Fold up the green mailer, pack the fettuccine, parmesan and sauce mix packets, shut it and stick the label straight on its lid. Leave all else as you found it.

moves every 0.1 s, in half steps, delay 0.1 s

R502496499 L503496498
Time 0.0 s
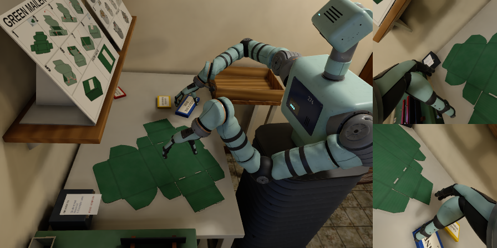C540 R512676504500600500401500484081t513490603i518589604m503590605e586622561 L504649394500600500599500516081t513510603i518411604m503411605e576659390

Le496500489
Le494502473
L502498499e492502470
Le495500480
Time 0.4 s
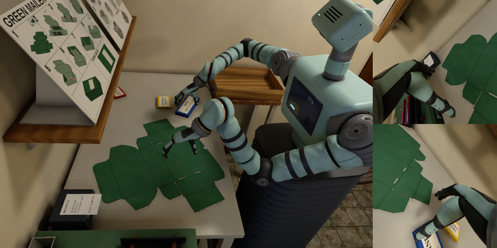C540 R512676504500600500401500484081t513490603i518589604m503590605e586622561 L504649394500600500599500516081t513510603i518411604m503411605e575659386

hold
hold
hold
B499496503
B497484511
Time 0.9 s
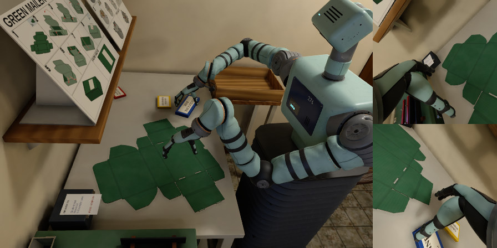C540 R511676504500600500401500484081t513490603i518589604m503590605e585621562 L504649394500600500599500516081t513510603i518411604m503411605e575659386

B495469522
B493457531
B491451536
B491451536
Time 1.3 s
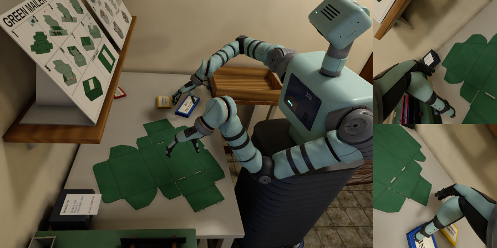C540 R507676509500600500403500477081t513490603i518589604m503590605e575621575 L508649400500600500597500523081t513510603i518411604m503411605e579659399

B493458530
B495470521
B498486510
hold
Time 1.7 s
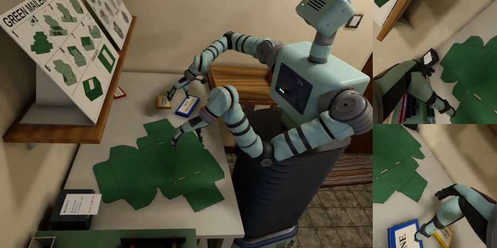C540 R501677517500600500405500469081t513490603i518589604m503590605e565622583 L510649408500600499595500531081t513510603i518411604m503411605e582659408

hold
hold
hold
R502500508
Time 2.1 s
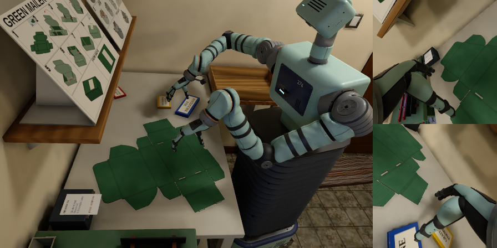C540 R501676515500600500405500469081t513490603i518589604m503590605e565621584 L511649405500600500595500531081t513510603i518411604m503411605e581659408

hold
hold
hold
hold
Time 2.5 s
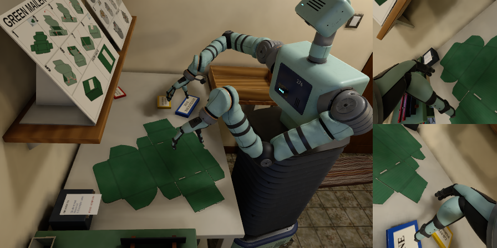C540 R501676516500600500405500469081t513490603i518589604m503590605e565622584 L510649406500600500595500531081t513510603i518411604m503411605e581659408

hold
Li499500500m500504500
Li498500500m500524497
Li496500500m501545480
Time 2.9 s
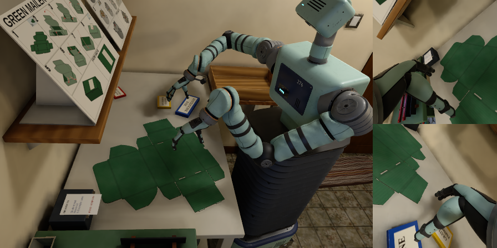C540 R501676516500600500405500469081t513490603i518589604m503590605e565621584 L510649406500600500595500531081t513510603i517411604m503413605e581659408

Li496500500m501544466
Lm501527463
Lm500509479
Lm501502493
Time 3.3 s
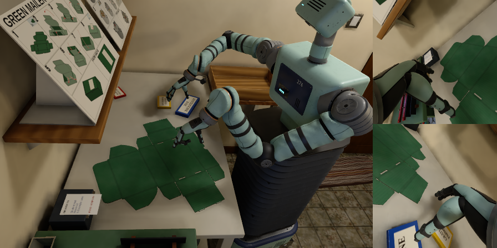C540 R501676516500600500405500469081t513490603i518589604m503590605e565622584 L510649406500600500595500531061t513510603i513412604m505462569e581659408

Lm500501496
hold
Rt500498499i500503498m500501499 Lm500500497
Rt500491496i500510495m500507497
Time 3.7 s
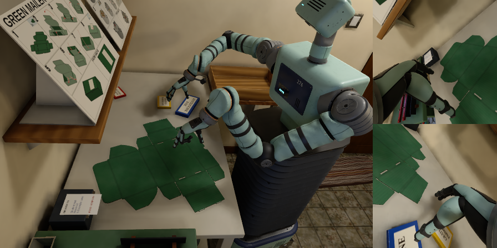C540 R501676516500600500405500469081t513490603i518589604m503590605e565621584 L510649406500600500595500531060t513511603i513412604m505464563e581659408

Rt500485491i500516490m500512492
Rt499483488i500514490m500514491
Ri500512490m500514490
Rt498493493m500510492
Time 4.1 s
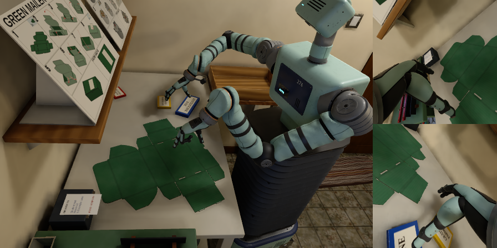C540 R501676516500600500405500469081t513476595i518603596m503600598e565621584 L510649406500600500595500531060t513511603i513412604m505463563e581659408

Rt499497497
hold
R502496495t502499499 L501498497t500498501i500502501
R492490458504490502500 L489498485500510504500t500493501i500507499e498498460
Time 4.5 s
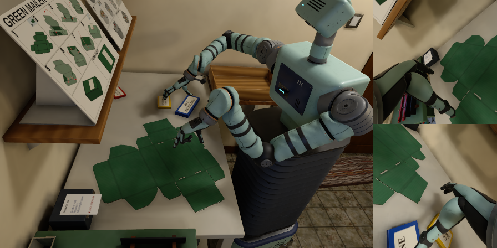C540 R501676516500600500405500469081t511469589i518610590m503610591e565622583 L510649406500600500595500531060t513511603i513412604m505463563e581659408

R483482418505480504500 L475500473500522509500t500490498i500512494e498496419
R478478395505474504500 L468502463500528509500t500488494i500512489e499490402
R476476392506474506500 L468502460500528509500i500511488e504482401
R477476394506474506500 L470502464503528510500i500503494e507478411
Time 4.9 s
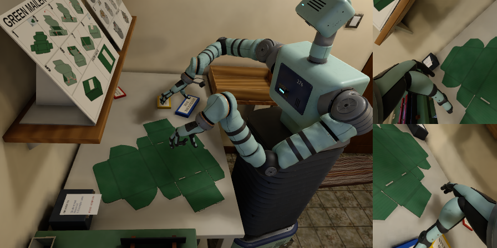C540 R496673498498600504411499455081t513469589i518610590m503610591e552631571 L504650401495600500599505516039t514497602i513428597m505463563e581657389

R480478396506474506500 L471500466503528510500t497502492i500503496e508480429
R481478398506474506500 L471500466501528511500
R479476397506474506500 L469500465501528511500t499501488i500502499
R478478395504474507500 L468500463501528511500t499499493
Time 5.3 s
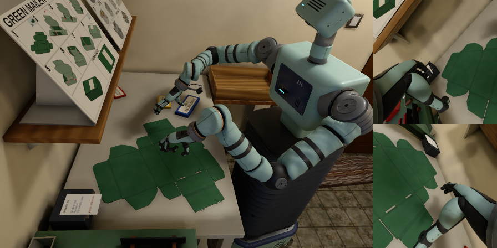C540 R491669475493599508422499438081t513469589i518610590m503610591e538635552 L497651393489599502599511495033t514493597i513432591m505463563e582653377

R478478395504474507500 L468502463502528512500t499497495
R479478397506474506500 L470502464502528512500t500498499i500501500
R479478397506474506500 L470500464500526512500t500496501i501505499m500500498
R479478397504474507500 L469500465500526512500t499500500i500501500m500501500
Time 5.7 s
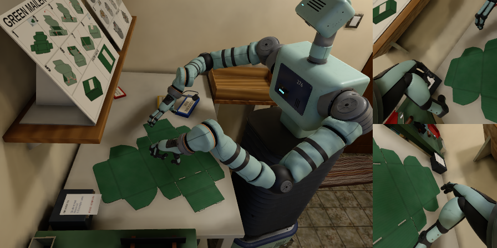C540 R485665452487599511436500423081t513469589i518610590m503610591e530634531 L489652386482598507595519474030t513491592i513433591m505463563e581648373

R480478403504476507500 L470500467501526511500t500499498i500498500m500501500
R488486438502486503500 L481498479501516506500t500500498m500500501
R495494480499496503500
R501496502 L504496502
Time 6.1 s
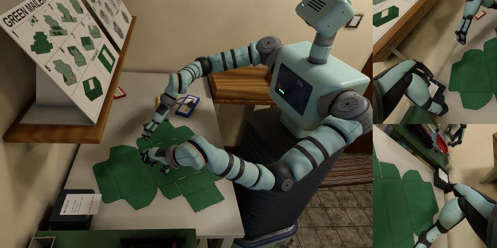C540 R480662435483598512447501415081t513469589i518610590m503610591e527631517 L483652380478597510589524461029t513489591i513432591m505464562e579644371

hold
hold
hold
L503496501
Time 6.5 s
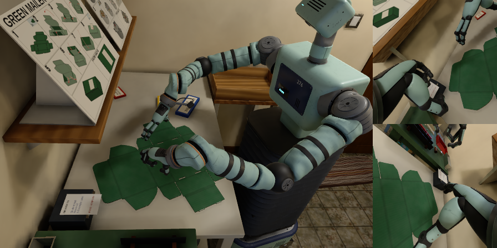C540 R481662435482598511447500415081t513469589i518610590m503610591e527631518 L483652380478597510589524461029t513489590i513432591m505463563e579644371

R501496502
hold
R504496502
hold
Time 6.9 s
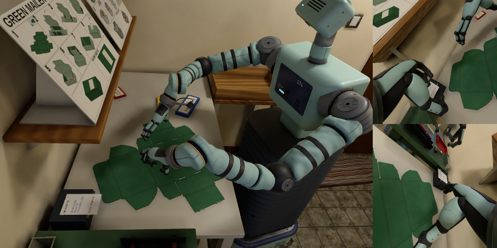C540 R480662435482598511447500415081t513469589i518610590m503610591e527631518 L483652380478597510589524461029t513489590i513432591m505463563e579644371

L503496501
R503500501 L503500501
R501514502e498520497 L503514501e499512489
R501532502499500498500e492540498 L503532501e499530478
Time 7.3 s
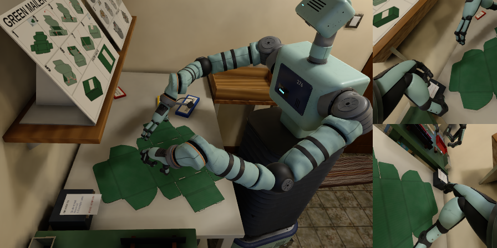C540 R480662436482598511447500415081t513469589i518610590m503610591e527633518 L483653380478597510589524461029t513489590i513432591m505463563e579646370

R500546500e487552498 L500546500e497544474
R499552498e488554500 L499552498e498546476
R500548500e488552500 L500548500e499544478
R504536502e487546501 L504538502e495542480
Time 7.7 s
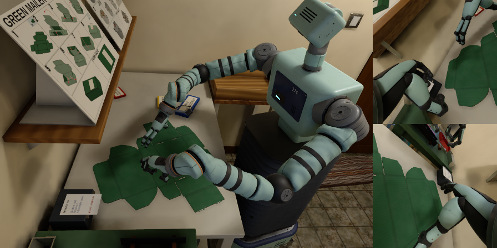C540 R480674435483598511447500415081t513469589i518610590m503610591e525645519 L483665380478597510589524461029t513489590i513432591m505463563e580656365

R504530502500500500500e486544499 L505530502e494540481
R503532501e485544497 L504532502e493538479
R503532501e484544500 L503532501e492536477
R501532502e482542501 L503530501e492536474
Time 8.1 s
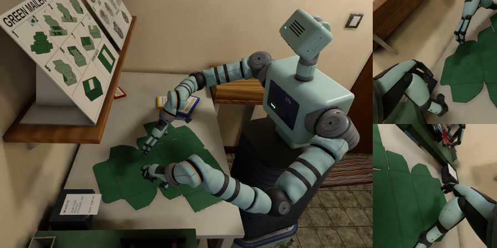C540 R480683435483598511447500415081t513469589i518610590m503610591e522655520 L483673380478597510589524461029t513489590i513432591m505463563e579666359

R503524501e479540500 L503522501e492530470
R505510502501500502500e479530500 L504510502e491520468
R504496502e488510500 L504496502e494500478
Re497498499 L504490502
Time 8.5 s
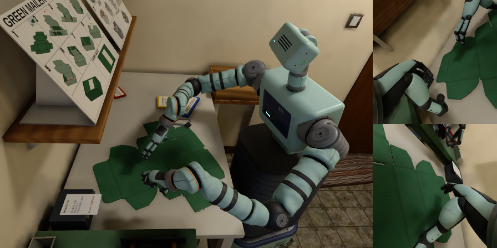C540 R480688436483598512447500415081t513469589i518610590m503610591e518661520 L483678380478597510589524461029t513489590i513432591m505463563e578670352

hold
hold
hold
R471526485 L477522492
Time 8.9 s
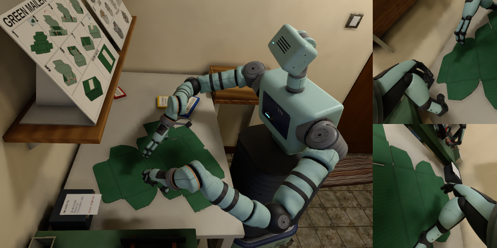C540 R481686436482598511447500415081t513469589i518610590m503610591e518660520 L484677380478597510589524461029t513489590i513432591m505463563e579669352

R446550473498498501500 L457542485
R455564477 L457550485
R477566488 L467548491499500503500
R494554497 L482544496
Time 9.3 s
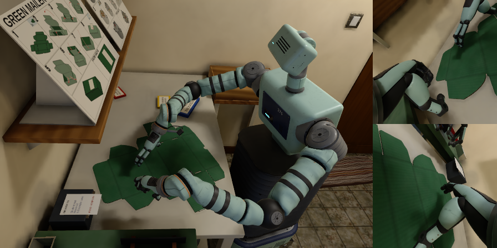C540 R472698431483598511448500415081t513469589i518610590m503610591e519665514 L475686378479597510589524461029t513489590i513432591m505463563e574670358

R501540502 L492544498498500501500
R504532502500500500500 L498544501
R503524501 L499542503
R503516501 L501526502
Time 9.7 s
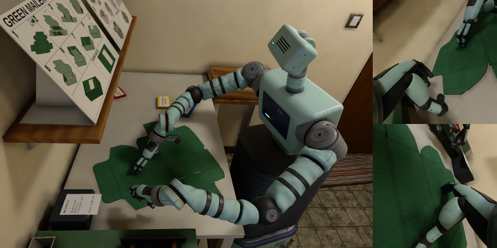C540 R471706431482598510448499415081t513468589i517611589m503611590e521668513 L473696377478597510588524460029t513489590i513432591m505463563e574673361

hold
Rm502499501
Rm502499502
Rt502501501i502499502
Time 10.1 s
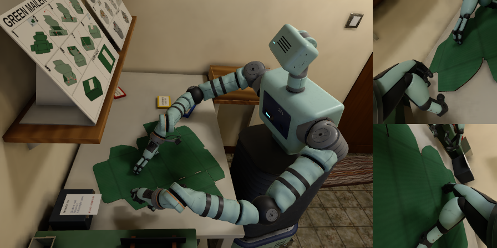C540 R471706431482598510447499415081t512469588i517611589m502611590e521668513 L473699377478597510589524460029t513489590i513432591m505463563e574674361

Ri502498502m503499502
Rm503499502 L498498501
Rt503501501 L497498499
Ri502498502
hold
Rm503498502
L500498500
R500518500t503501502 L499504503
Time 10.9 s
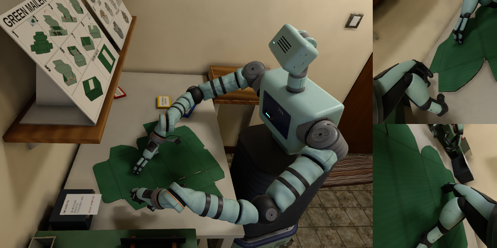C540 R471706431482598510447499415081t512469588i518611590m503611590e521668513 L473699377478597510589524460029t513489590i513432591m505463563e574674361

R500522500i502497502m503498502 L498516505
R501524502 L498524505
R501528502 L497528506
R501530502t504501502 L495522507
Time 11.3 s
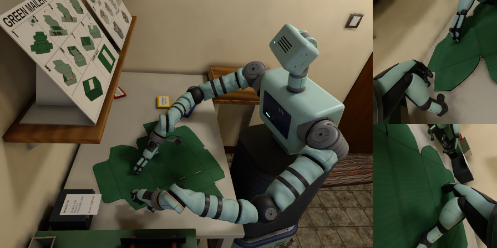C540 R471706431481598510447498415081t512468588i518611589m503611590e521668513 L473703379478597510588524460029t513489590i513432591m505463563e574675363

L493510508
Rm504497503 L492502509
Rt505502502 L491502512
L491500512
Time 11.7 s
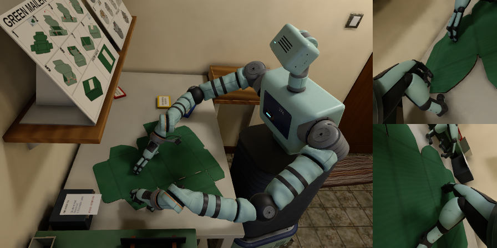C540 R471706431481598510447498415081t512468588i517611589m503611590e521668513 L472704381478597510588524460029t512489590i513432591m505463563e573675365

L491500512
Rt506502502 L493502511
R500530500t506502503i503496503 L493502508t503498500
Rm505496503
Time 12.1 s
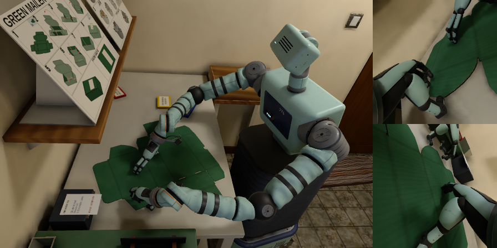C540 R471706431481598510447498415081t511468588i517610589m503611590e521669513 L471704382478597509588524460031t510491591i513432591m505463563e572675365

Lt505497499
Rt507502503
L492498507t506496499
L492490507t506496499
Rt507503503 L493480508
L493472511t506495498
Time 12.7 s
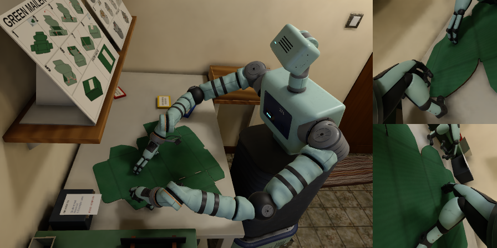C540 R471706431481598510447498415081t512468588i517610589m503611590e521668513 L471702382478597509588524460031t511491592i513432591m505463563e572674365

Rt507503503m506496503 L490468515t507495498
Ri504496503 L488468519t507495497
Rt507503504 L484470525t507495497
L482474529
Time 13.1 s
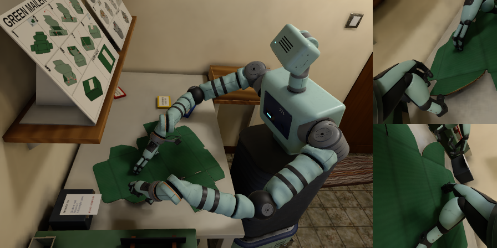C540 R471706431481598510447498415081t512468588i518610589m503611590e521668513 L470695384478597509588524460028t513488590i513432591m505463563e570671365

Rt508503504 L481480531
Rm506496504 L481486531
Rt508504504 L488494516500498500500t503501500
L504506486t502503500
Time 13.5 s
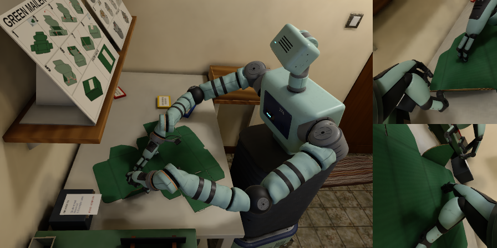C540 R471706431481598510447498415081t513468588i519610589m504611591e521668513 L467690389478597510588524460024t516484589i513432591m505463563e567669367

Ri502496503 L515512466t501504501
L520512459t500504501
Rt506504504i501496503m504495503 L516508468t497503501
L507504484t496502500
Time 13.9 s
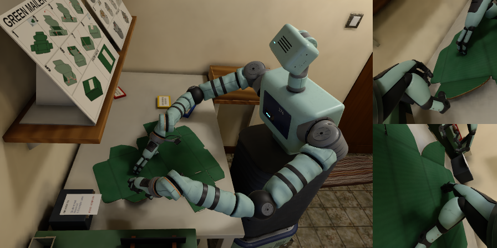C540 R471706431481598509447498415081t514468588i519610590m504611591e521668513 L471692382478597509589524461028t517488590i513432591m505463563e570671363

Rt506505504 L500502496t497501500
Ri501496503
hold
Rm504495503
Ri501496503m504495504
Rt506505505 L496504498
Ri501496503m504495504
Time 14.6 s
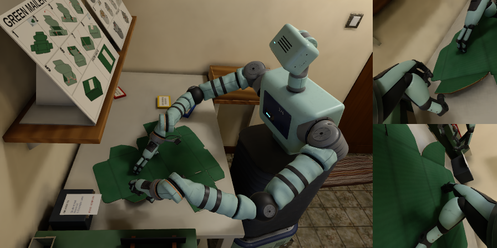C540 R471706431481598509447498415081t513468588i518610589m504611591e521668513 L471692381478597509589524461029t513489590i513432591m505463563e571671362

hold
L499502498
Ri500496503
R503528501t504506505i500495504m502494504 L499502498502498499500t499502501i499498501
R505506504503498498500t501509508i500491507m501491507 L505502497511492499500t500507506i499492507
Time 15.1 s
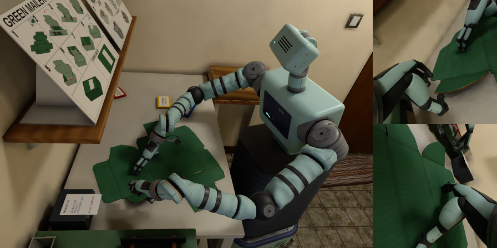C540 R471706431481598510447498415081t512468588i518610590m503611591e521668513 L471693381478597510589524461029t513489591i513432591m505463563e571671362

R508480509503494501500t501512510i500488509m501487509 L512500498521486497500t500511511i500488513
R518472527501484506500i501487509m501486509 L518496499525482495500t500514512i500485511
R532476544501474513500t500508505i500487508m500487508 L522494499524480498500t499514507i501488505
R538482552502470515500t499504502i500490506m500490506 L526494501524480498500t502511502
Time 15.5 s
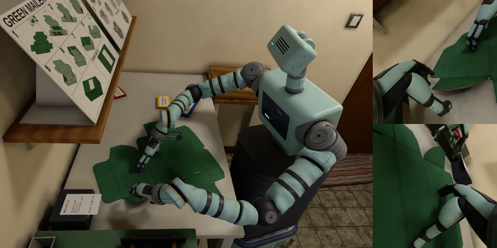C540 R473703434477597509455498411081t513479597i518598599m504599600e520668518 L473693381479595522593527475051t513503603i512415604m505463563e575674361

R537486553502470515500t499503502i500496503m500496503 L524498502526482497500t500505499
R534490552501468513500t500505503i500496502m500496502 L520502498528482496500
R534492552501468513500t500506503 L520504498525480495500
R534492552502468515500i500496501 L520502498525480495500
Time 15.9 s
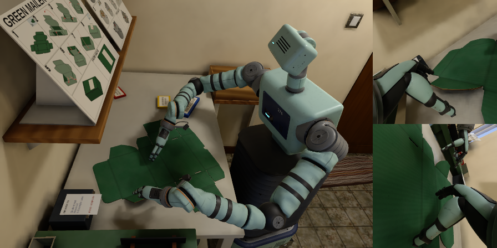C540 R481700447463593501480494402081t513485601i518590603m504591605e525667538 L479693381476589538596527497059t513510603i513413604m505463563e582680359

R536492551502468515500t500514503i500488504m500493501 L521500500526482497500
R536490551501468513500t500502501i500501500m499500500 L521500500526482497500
R534490552501468513500t500498500i500503499 L522500499526480497500
R534492552499470514500t500496499 L522502499526480497500
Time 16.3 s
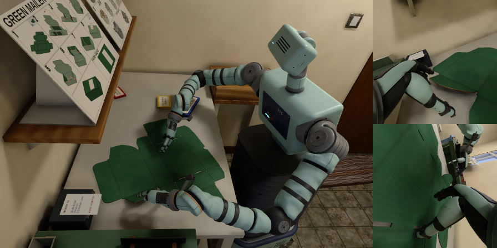C540 R489698457453588492505493400081t513490603i518587605m503589605e531663553 L483693381472581551596523517060t513510603i513413604m505463563e588685359

R534492552500470516500 L521502500526482497500
R534490552502468515500 L521500500525482495500
R533490550501468513500 L521500500525480495500
R533492550501468513500 L521502500526480497500
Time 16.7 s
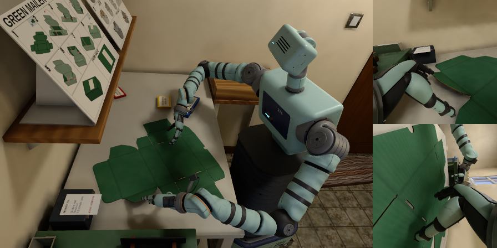C540 R496696468446582480529496404081t513489603i518586605m503590605e538655566 L487693381466571561593514535060t513510603i513413604m505463563e593690360

R531496551502470515500 L521502500526482497500
R525514541501476513500 L521504500526482497500e520526523
R518532527499484507500 L520510503524480498500
R510536513499490503500 L517518506523482496500
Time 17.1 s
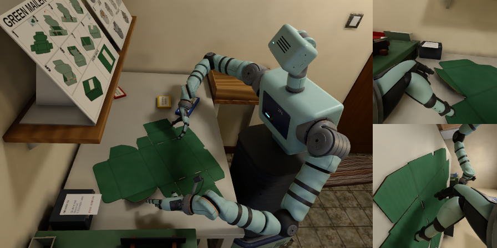C540 R501699477443577470546499411081t513489603i518586605m503590605e545649574 L491694381458560568587504550060t513510603i513413604m505463563e599696364

R505528504501496502500 L514524508521484497500
R503524501 L506534510513490499500
R502524499 L499538514
R499522498i503504499 L496528509
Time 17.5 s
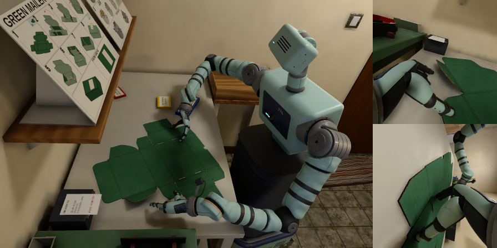C540 R502703477443576468548499412081t510489602i512587605m503590605e546652574 L492701384453553571583498556060t513510603i513413604m505463563e602700370

Rt503500501m501500500
Rt505500501i507505499
Rt507500501i508504499
Rt508501501i509503499
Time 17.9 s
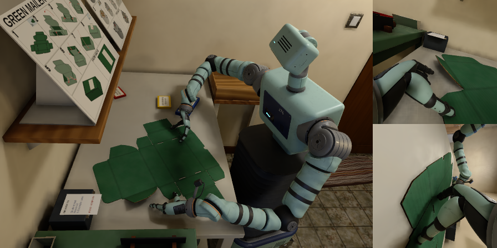C540 R502703477443576468547498412081t508488602i511589604m502591605e546653574 L492702385453553571583497556060t513510603i513413604m505463563e602700370

Rt509501501i510503499
Rt509502501i511504499
Rt510502501i512504499 L502496499
Rt511502501i512504499 L502494499
Rt511503501i513504498
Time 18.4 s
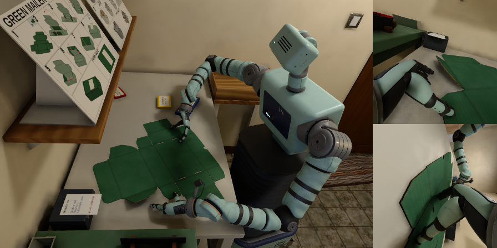C540 R502703477443576468547498412081t509488602i513589604m503591605e546653573 L492702384453553571583498556060t513510603i513413604m505463563e602700370

Ri513503498
R500518500t512503501i514503498
Rt512504501i514503498
Rt512504502i514503498
Rt513504502i515503498
Ri515503497
